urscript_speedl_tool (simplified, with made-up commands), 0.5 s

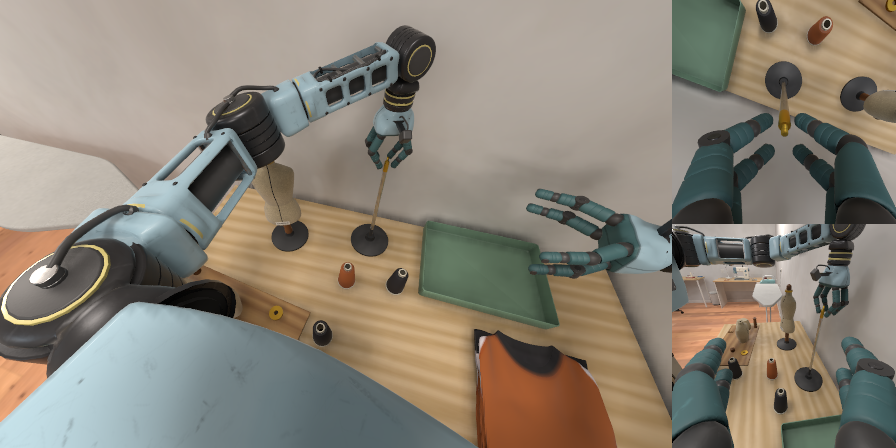R 339 306 205, -89 22 40, 41 -3 91, 112, tips 19 -66 131, 19 66 131, -19 66 131, -19 -66 131. L 124 366 464, -1 100 0, -100 -1 -10, 20, tips 19 18 131, 19 -19 131, -19 -18 131, -19 17 131. Base. Head 29 54. Camera 731, 0 81 58, 100 0 0

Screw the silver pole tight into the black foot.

right: speedl(in_tool([0.000, 0.000, 0.000, 0.00, 0.00, 0.00]), a=5)
right: rq_move(0)
right: set_thumb([0.000, 0.000, 0.000])
right: set_index([0.000, 0.000, 0.000])
right: set_middle([0.000, 0.000, 0.000])
right: set_ring([0.000, 0.000, 0.000])
left: speedl(in_tool([0.018, 0.032, 0.000, 0.01, 0.00, -2.02]), a=5)
left: rq_move(209)
left: set_thumb([0.000, 0.000, 0.000])
left: set_index([0.000, 0.000, 0.000])
left: set_middle([0.000, 0.000, 0.000])
left: set_ring([0.000, 0.000, 0.000])
set_base([0.000, 0.000, 0.000])
set_head([0.00, 0.00])
